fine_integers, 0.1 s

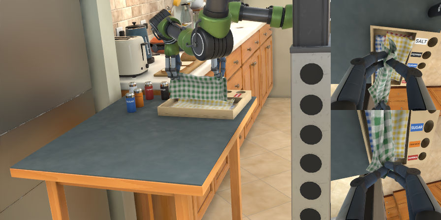R 229 -164 160, -1 -16 -99, -5 -99 16, 0, tips 0 -5 143, 12 6 145, -12 7 145. L 406 -175 150, 0 -5 -100, -6 -100 5, 0, tips 0 7 143, 12 -6 145, -12 -6 145. Base. Camera -188 1393 525, 37 -88 -29, -93 -36 -9
22861,-16381,16035,29815,-722,-37,0,0,-509,14254,1152,552,14487,-1151,729,14476,40570,-17511,15003,30931,-857,65,0,0,662,14306,1152,-639,14472,-1151,-637,14470,0,0,0

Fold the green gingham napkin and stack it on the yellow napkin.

22845,-13465,15783,30606,-750,88,0,0,481,13757,1152,-272,14180,-1152,-62,14152,40544,-14585,14644,31810,-884,55,0,0,-306,13873,1151,233,14088,-1152,157,14140,0,-2,0
